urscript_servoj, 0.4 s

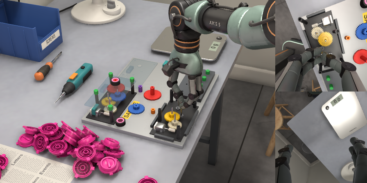R joints 57 -20 19 -11 -77 -70, 621 -18 216, 0 0 -100, 0 100 0, 126, tips 0 -75 146, 12 74 147, -12 74 147. L joints -23 21 100 15 -80 -164, 265 364 63, -7 8 -99, 98 21 -5, 0, tips 0 7 145, 12 -6 147, -12 -4 146. Torso joints 889. Base. Camera -415 923 735, 69 -43 -59, -55 -83 -4
servoj([0.9919, -0.3558, 0.3256, -0.1975, -1.3518, -1.2251]) # right
rq_move(0) # right
set_thumb([0.000, -0.075, 0.146]) # right
set_index([0.012, 0.074, 0.147]) # right
set_middle([-0.012, 0.074, 0.147]) # right
servoj([-0.4062, 0.3660, 1.7376, 0.2663, -1.3899, -2.8549]) # left
rq_move(255) # left
set_thumb([0.000, 0.007, 0.145]) # left
set_index([0.012, -0.006, 0.147]) # left
set_middle([-0.012, -0.004, 0.146]) # left
set_torso([0.889])
set_base([0.000, 0.000, 0.0000])

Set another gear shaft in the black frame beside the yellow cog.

servoj([0.9905, -0.3558, 0.3285, -0.1980, -1.3532, -1.2255]) # right
servoj([-0.3989, 0.3586, 1.7203, 0.2604, -1.3800, -2.8614]) # left
set_thumb([0.000, 0.005, 0.143]) # left
set_index([0.012, -0.003, 0.145]) # left
set_middle([-0.012, -0.004, 0.145]) # left
